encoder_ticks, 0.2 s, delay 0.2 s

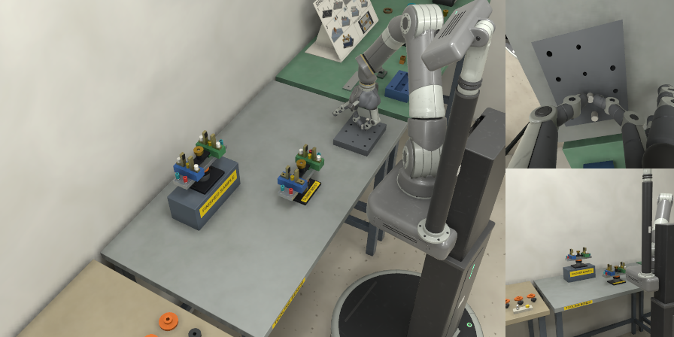R joints 51 33 15 113 -24 42 -31, 446 -310 52, 0 1 -100, 99 -13 0, 7, tips 0 -15 175, 30 118 163, 0 15 177, -30 118 163. Torso joints 784. Base. Camera -394 1237 1494, 49 -53 -69, -77 -64 -6
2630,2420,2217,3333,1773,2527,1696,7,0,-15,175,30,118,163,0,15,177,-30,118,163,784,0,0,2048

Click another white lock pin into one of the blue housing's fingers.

2636,2393,2225,3337,1777,2551,1679,0,0,5,165,30,105,171,0,-18,160,-30,105,171,784,0,0,2048
